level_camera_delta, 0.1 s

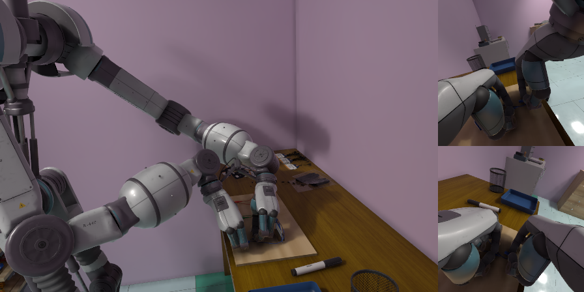R 24 523 762, 26 95 15, 17 10 -98, 0, tips 24 48 133, 27 67 136, 9 55 81. L 69 526 780, -27 94 -22, -23 16 96, 0, tips 25 -48 133, 28 -65 136, 9 -56 79. Base. Camera 535, -2 28 96, 100 8 0

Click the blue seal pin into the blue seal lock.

R499501508500500500500t500505497i501496498m500500501 L500500500t500497499i500504497m500500500 B500500500
